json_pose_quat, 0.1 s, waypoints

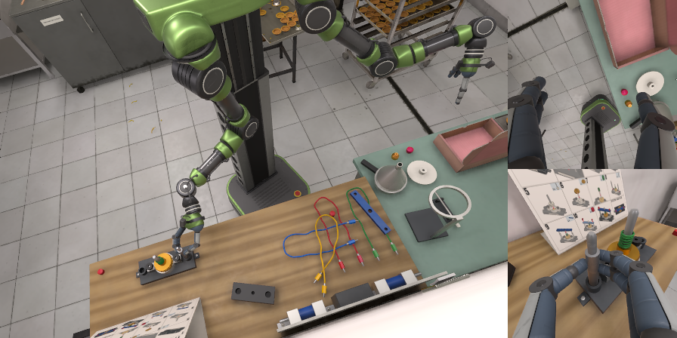R 294 -575 954, 47 -80 -38, -86 -52 3, 11, tips 0 -14 143, 12 14 146, -12 14 146. L 457 703 1068, 4 3 -100, 69 -73 0, 126, tips 0 75 145, 12 -74 147, -12 -74 147. Base. Camera 747 -428 2047, -45 22 -87, 58 81 -10
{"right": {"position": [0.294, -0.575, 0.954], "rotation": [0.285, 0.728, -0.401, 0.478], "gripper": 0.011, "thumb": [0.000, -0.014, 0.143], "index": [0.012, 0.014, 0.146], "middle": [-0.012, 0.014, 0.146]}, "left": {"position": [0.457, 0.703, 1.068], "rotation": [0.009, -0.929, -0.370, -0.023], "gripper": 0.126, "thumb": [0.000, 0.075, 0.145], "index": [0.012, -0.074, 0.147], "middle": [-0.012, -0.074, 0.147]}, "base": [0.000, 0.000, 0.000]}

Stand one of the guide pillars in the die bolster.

{"right": {"position": [0.294, -0.575, 0.938], "rotation": [0.281, 0.730, -0.403, 0.475], "gripper": 0.001, "thumb": [0.000, 0.013, 0.128], "index": [0.012, -0.010, 0.135], "middle": [-0.012, -0.011, 0.135]}, "left": {"position": [0.458, 0.701, 1.069], "rotation": [0.010, -0.929, -0.370, -0.024]}, "base": [0.000, 0.000, 0.001]}
